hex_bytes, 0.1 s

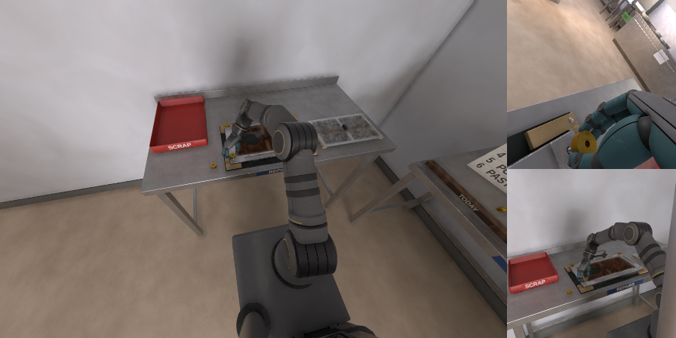R -93 582 492, 0 100 0, -82 0 -57, 21, tips 13 21 104, 20 54 105, 6 55 105. Base. Head -12 54. Camera 630, 0 81 58, 100 0 0

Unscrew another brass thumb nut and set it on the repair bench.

7AA8D17BB800801931EC2800800800800800800800800800800800800800800
